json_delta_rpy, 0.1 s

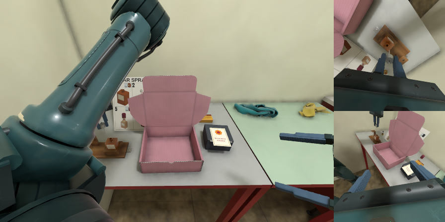R 404 -69 281, 9 89 -45, 92 10 39, 110. L 296 511 173, 1 1 -100, -91 41 0, 21. Base. Head 34 36. Camera 101 49 555, 66 46 -59, 57 -82 0

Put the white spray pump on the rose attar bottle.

{"left": {"position": {"x": 1.6, "y": -3.7, "z": -5.2}, "rotation": {"roll": -0.3, "pitch": -0.1, "yaw": 0.8}, "grip": 0.14}}
